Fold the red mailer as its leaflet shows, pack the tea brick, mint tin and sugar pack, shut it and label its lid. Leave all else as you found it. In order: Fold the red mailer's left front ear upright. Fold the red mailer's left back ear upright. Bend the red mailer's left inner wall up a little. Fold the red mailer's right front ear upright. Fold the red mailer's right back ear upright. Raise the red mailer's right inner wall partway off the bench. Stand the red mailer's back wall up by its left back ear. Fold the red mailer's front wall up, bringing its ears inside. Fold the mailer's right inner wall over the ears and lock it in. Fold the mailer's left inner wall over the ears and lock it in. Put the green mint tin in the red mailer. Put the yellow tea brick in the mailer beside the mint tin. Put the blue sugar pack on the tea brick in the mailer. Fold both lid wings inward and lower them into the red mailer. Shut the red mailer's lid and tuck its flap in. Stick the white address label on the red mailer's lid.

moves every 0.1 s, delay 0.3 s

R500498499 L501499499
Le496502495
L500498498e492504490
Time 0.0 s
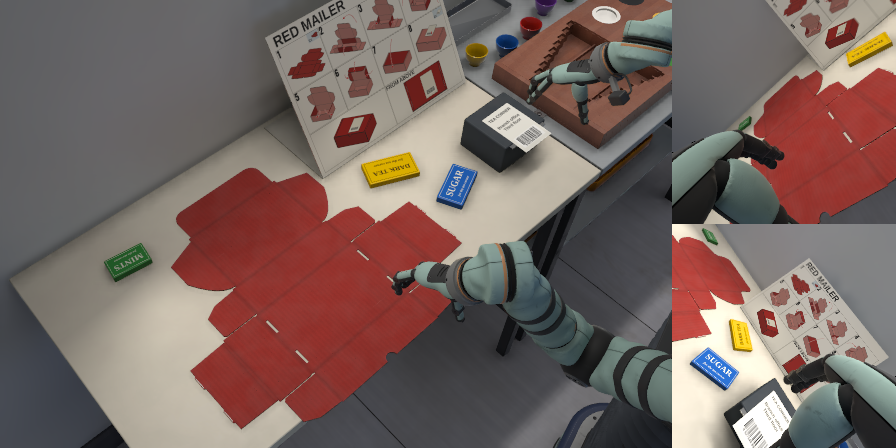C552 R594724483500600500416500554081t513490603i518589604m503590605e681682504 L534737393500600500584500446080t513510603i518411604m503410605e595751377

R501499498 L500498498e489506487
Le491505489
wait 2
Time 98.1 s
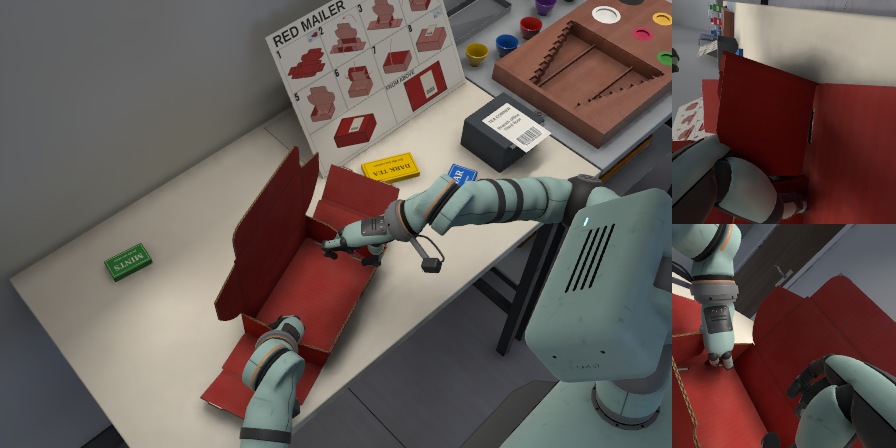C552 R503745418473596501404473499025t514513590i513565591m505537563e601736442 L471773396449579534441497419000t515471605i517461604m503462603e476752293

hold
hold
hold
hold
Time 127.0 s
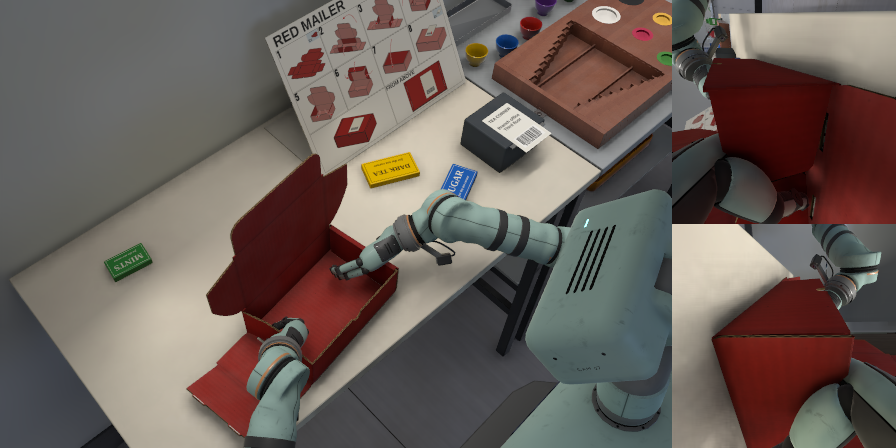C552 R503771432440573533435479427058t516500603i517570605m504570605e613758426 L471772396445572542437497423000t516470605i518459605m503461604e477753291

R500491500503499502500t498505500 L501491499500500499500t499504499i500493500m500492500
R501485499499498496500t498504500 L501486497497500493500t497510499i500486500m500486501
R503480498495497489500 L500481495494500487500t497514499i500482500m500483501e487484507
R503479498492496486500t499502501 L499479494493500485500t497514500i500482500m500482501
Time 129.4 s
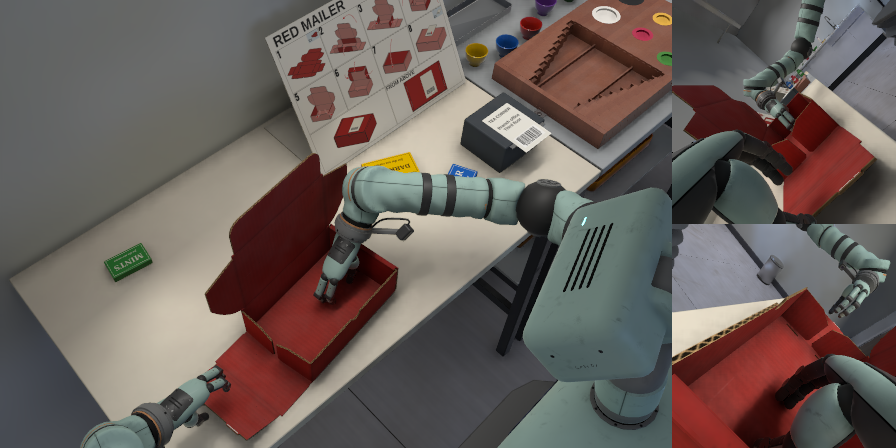C552 R499774420500600500437500422039t512513605i517564605m504565605e583735436 L451763363523591534448541425041t513487604i518434605m503434605e469740274

Ri501504501
Rm499501501
Ri501505500 L501498501
hold
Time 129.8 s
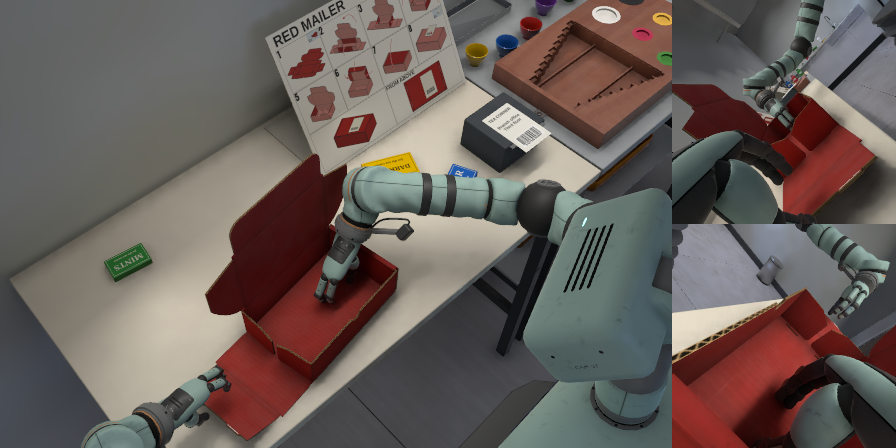C552 R499773420500600500437500422039t513513605i518564605m504565605e583735436 L451764363522591534448541425041t513487604i518434605m503434605e469740275

hold
Ri500504500 L500499501
Rt501501500
L501504500500499499500
L501512499500498499500
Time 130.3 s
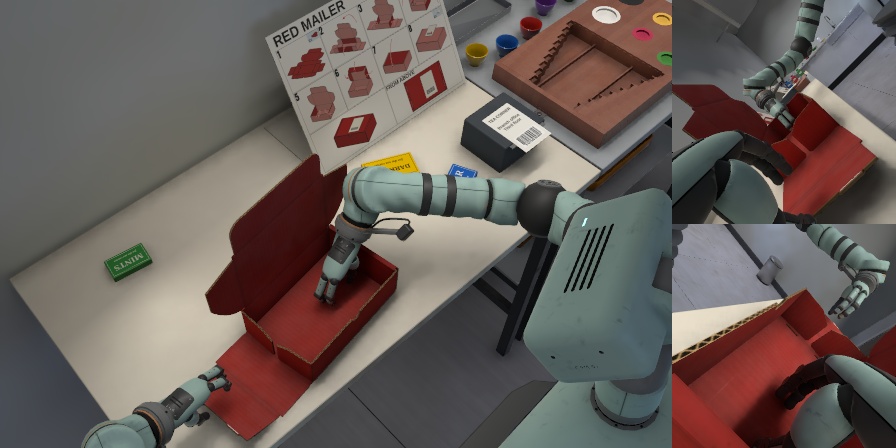C552 R499773420500600500437500422041t512513605i518566605m503565605e583735436 L451763363522591534448541425041t513487604i518434605m503434605e469740275

L504514502
Ri499501501m500502501 L509509510
L512499514
L512487514
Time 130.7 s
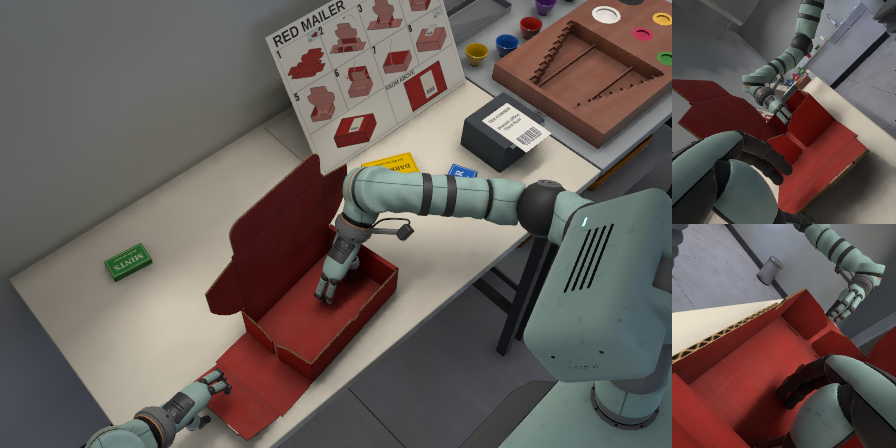C552 R499773420500600500437500422041t513513604i518567605m503565605e583735436 L451767363523591534450541424041t513487604i518434605m503434605e470742275

Ri499501500 L512483513498500501500t500498500i500505500m500505500
Rt501501500i499500500 L511485513494500503500t500499500
L510489512492501506500
L509492511491501507500i500505500m500505500
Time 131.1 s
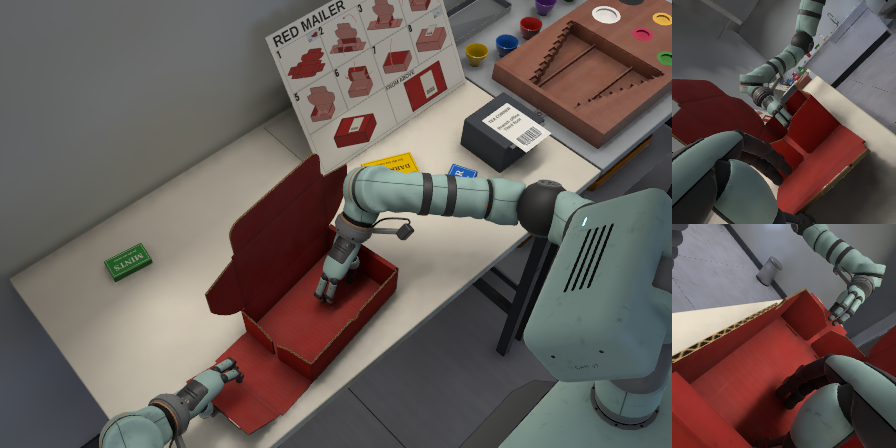C552 R499773420500600499437499422041t513513604i518567606m503566605e583735436 L456766369522591534450541424041t513488604i518434605m503434605e471743277

Ri499499500 L508494510490501507500i500505500m500505500
L507495508490501507500
L507493508491501507500t500499500i500505500m500505500
Rt501502500 L507491509491501506500i500505500m500505500
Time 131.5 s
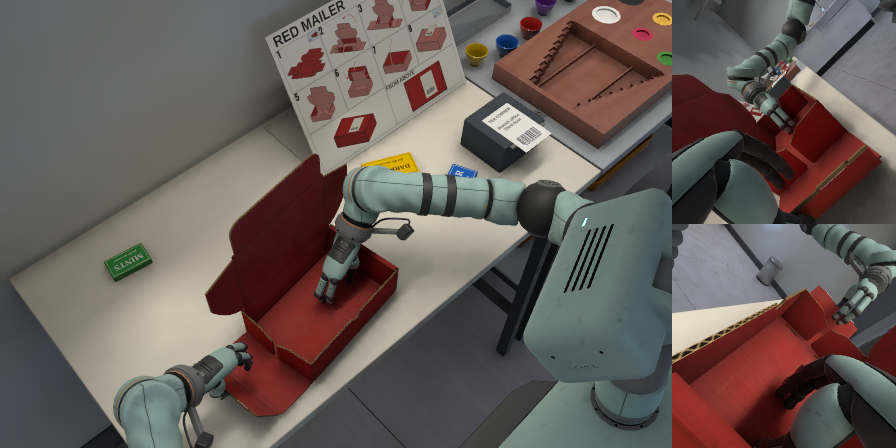C552 R499773420500600499437500422041t512513604i518567606m503565605e583735436 L459762373515597522446526420035t513488604i518440605m503440605e467738281

Ri499499500m500503501 L508489510492501505500i500505500
Ri499498500 L510486512495501504500i500505500m500505500
L512484514497501503500i500505500m500505500
L514482516i500505500m500505500
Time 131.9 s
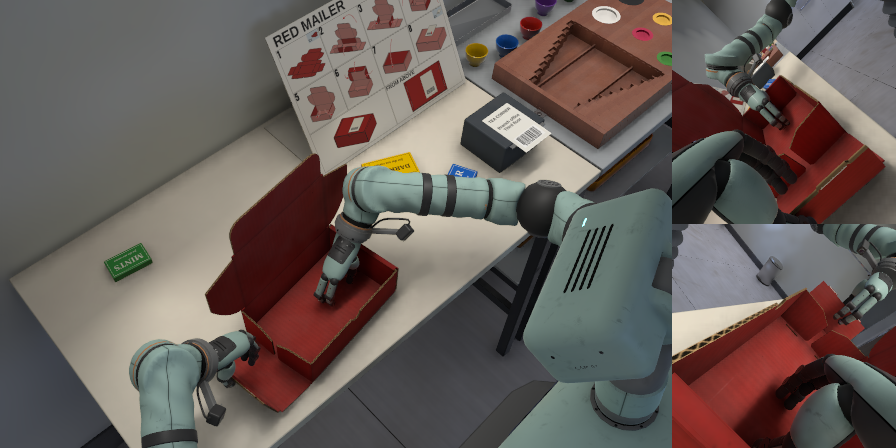C552 R499773420500600499437500422041t512512604i518567605m503565605e583735436 L462759376505600507443509418030t513489604i518446605m503446605e462732286

L515482517i500505500m500505500
Rm501503501 L515485517i500505500m500505500
Ri499497500 L514489517i500505500m500505500
L513492516t500493500i500503499m500501500
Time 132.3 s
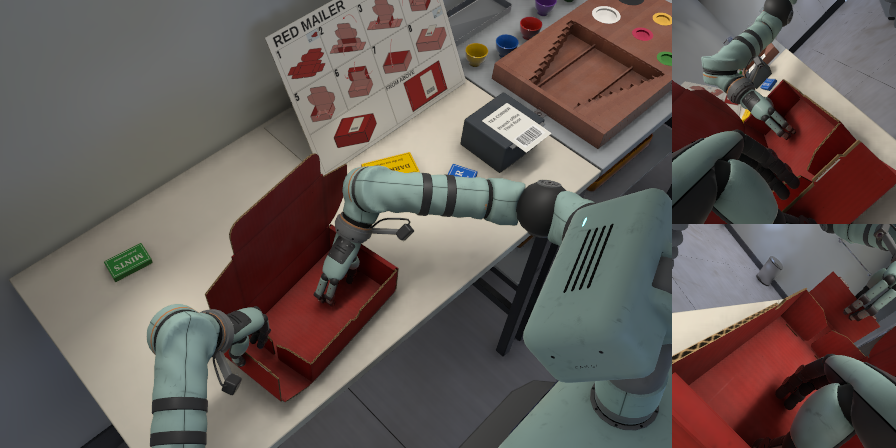C552 R499773420500600499437500422041t512513604i518567605m503565605e583735436 L467752382502600503442503418025t512490604i518452605m503452605e460727293

L510495511t500494500i500499500m500497500
Rm500503501 L505497505t500497500i500489501m500488501
L502498502t500502500i500478501m500479501
Lt501504500m500483500
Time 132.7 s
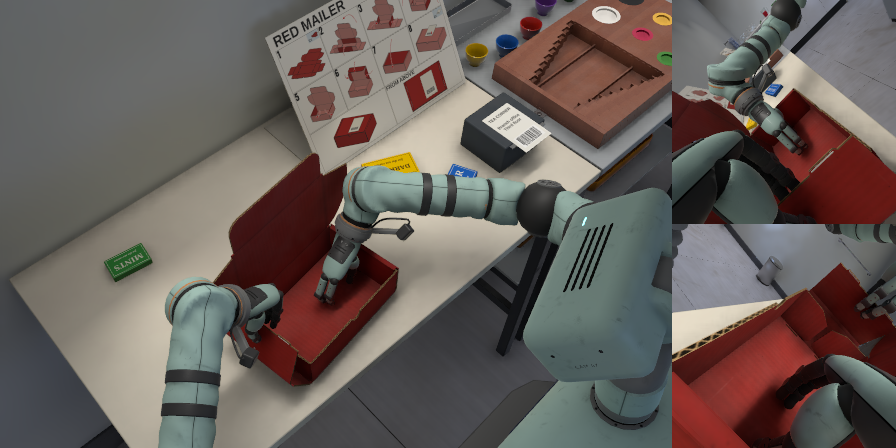C552 R499773420500600499437500422040t513513604i517566605m504565605e583735436 L472748389502600503442503418019t512488604i518457605m503456605e460724301

L497489497i500484499m500485499
Rt501502501m499503501 L492471491501499499500
L486468483505499497500
L480481475510499495500e500506469
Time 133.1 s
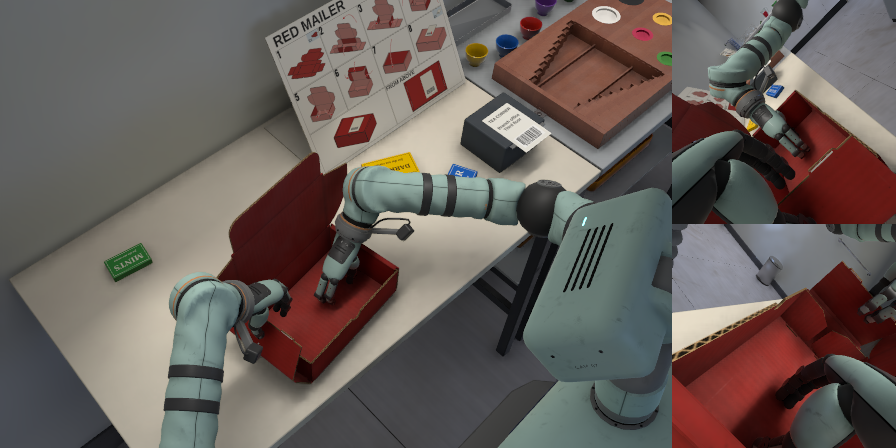C552 R499773420500600499437500422040t513513604i517565605m504566605e584735436 L473747390502600503442504419040t512490605i518437606m503437606e460724302

Ri500498499 L477495472514498493500
Rt500501500 L477504472515497493500
L477509472514497493500
Ri501501501 L477512473514498493500
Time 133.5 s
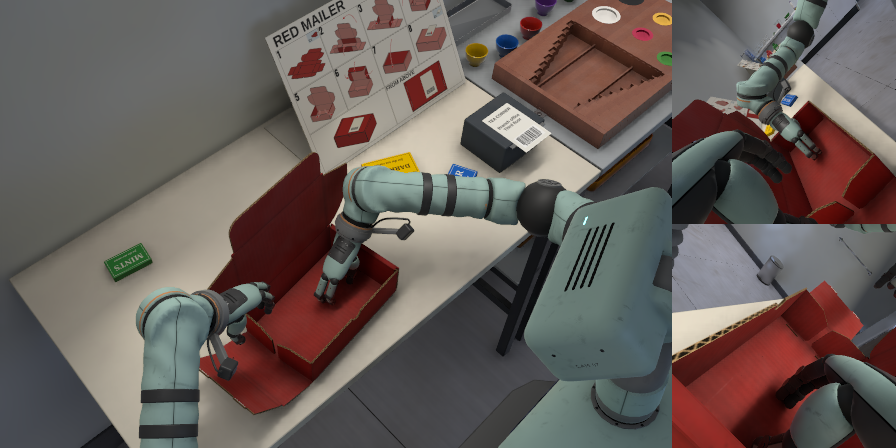C552 R499773420500600500437500422040t513514605i517566605m503566605e583735436 L466737382507599514444516419047t513491604i518431605m503431605e458721293

Ri501502501 L479513475514498493500
L482512478512498494500
Rt500501499 L487509485508498496500
Ri500502500 L495504494504499498500
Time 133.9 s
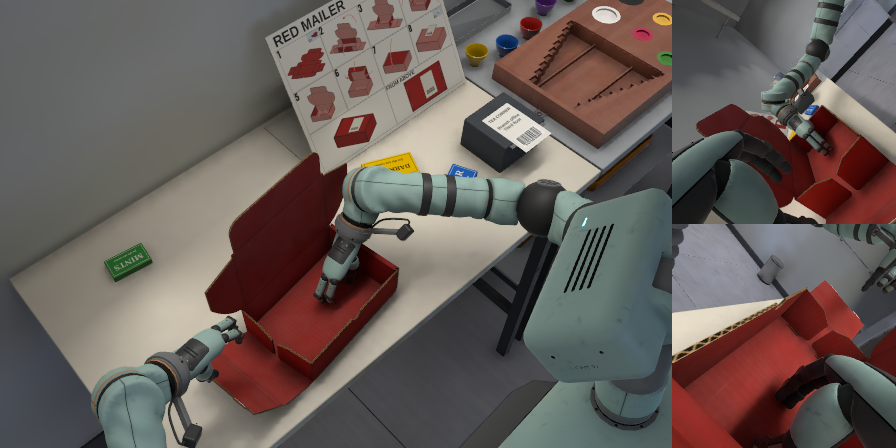C552 R499773420500600500437501422039t513513605i517564605m503566605e583735436 L456741370516591537450540423047t513491604i518431605m503431605e464731277

hold
Ri500503500
Rm500502501
L498504498501500499500
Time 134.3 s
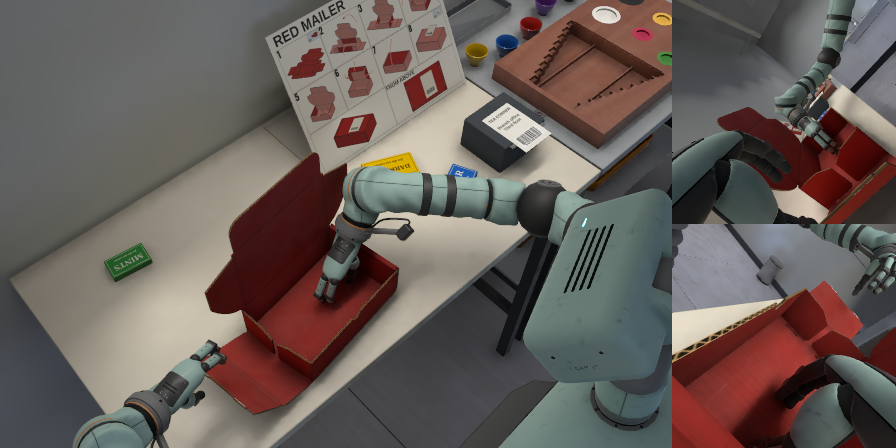C552 R499774420500600500437500422040t513513604i518564605m503566605e583735436 L452744364520586547454551427047t513491604i518431605m503431605e469738271

Rm500501501 L493514494503500498500
Rt500501501i501503501 L487525490505501497500
L484533487507501496500
Ri501504501 L487535488507500496500
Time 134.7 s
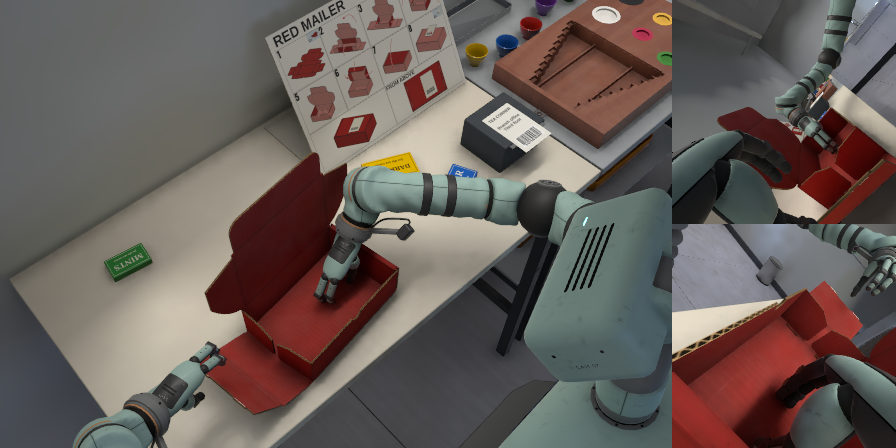C552 R499774420500600500437500422040t513513604i518565605m503567605e584735436 L451746364521585549455552428047t513491604i518431605m503431605e470739271

Rt499500500m499501501 L494531495
L503519504
Rm499501501 L511503513
Ri500505500 L516491519
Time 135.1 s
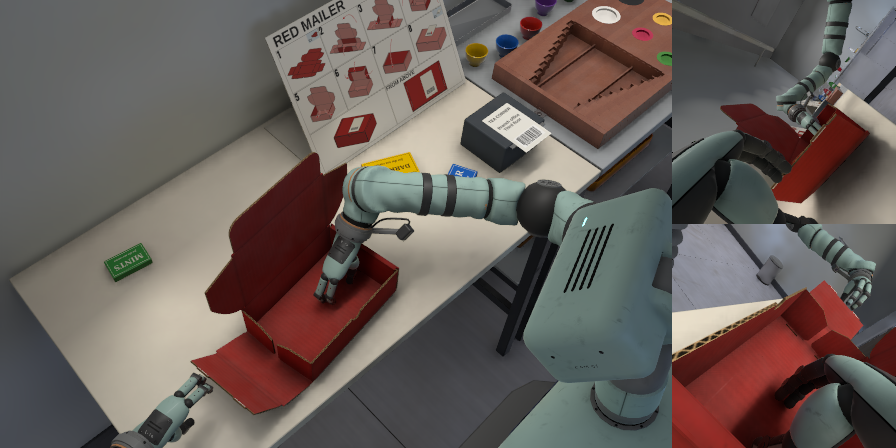C552 R499773420500600500437500422039t513513605i518564605m504566605e583735436 L446760359526578556457562434047t513491604i518431605m503431605e474746272

Rm500500501 L519485522500500500500
Ri500506500 L521486524501500499500
L521489525502501499500
L521494526505502497500m501500500
